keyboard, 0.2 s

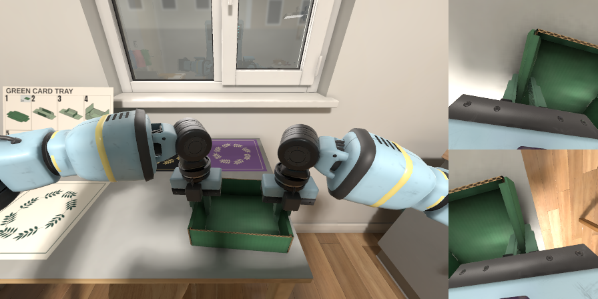R 143 373 282, 1 100 1, 100 -1 -8, 9. L -60 367 300, 3 100 0, 100 -3 -8, 22. Base. Head 0 31. Camera 1175, 0 52 85, 100 0 0

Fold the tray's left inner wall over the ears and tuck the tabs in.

R> x2 L> a2 x9
